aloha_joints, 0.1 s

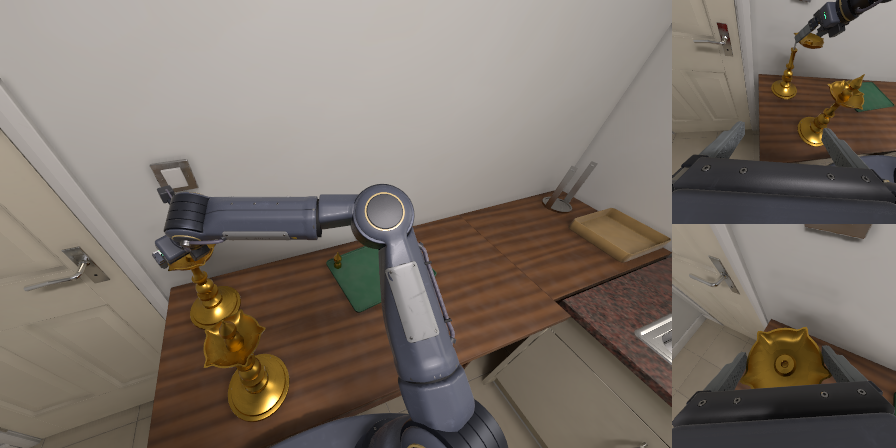R joints -14 57 54 75 99 -60 47, 562 166 1147, 54 33 -77, 51 -86 0, 105. L joints 84 -40 -16 137 40 89 64, 185 314 1168, 78 -21 -59, -18 -98 11, 110. Torso joints 577. Base. Head -19 41. Camera 51 -27 1598, 71 -24 -66, -32 -95 0
[1.470, -0.705, -0.281, 2.390, 0.707, 1.552, 1.110, 1.00, -0.240, 0.996, 0.940, 1.301, 1.732, -1.052, 0.828, 0.96, 0.577, 0.000, 0.000, 0.000, -0.329, 0.722]

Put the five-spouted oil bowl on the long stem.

[1.469, -0.705, -0.283, 2.390, 0.706, 1.553, 1.108, 1.00, -0.298, 1.084, 0.925, 1.114, 1.737, -1.066, 0.725, 0.87, 0.577, 0.000, 0.000, 0.000, -0.328, 0.722]
